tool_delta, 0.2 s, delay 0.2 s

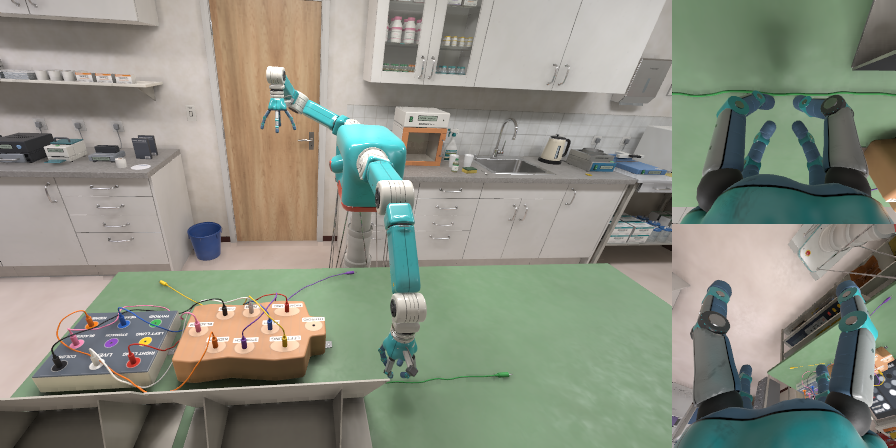R -250 282 1459, 1 100 0, 9 0 -100, 126, tips 0 -73 123, 72 0 123, 0 72 123, -72 0 123. L 191 716 550, 0 100 0, -64 0 -77, 32, tips 0 22 123, 23 0 123, 0 -23 123, -23 0 123. Base. Camera 1625, 2 47 88, 100 -5 0

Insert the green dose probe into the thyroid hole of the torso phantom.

R500500500t500500500m500500500 L500501530500500500501t500500500i500500500m500500500r500500500 B500500500
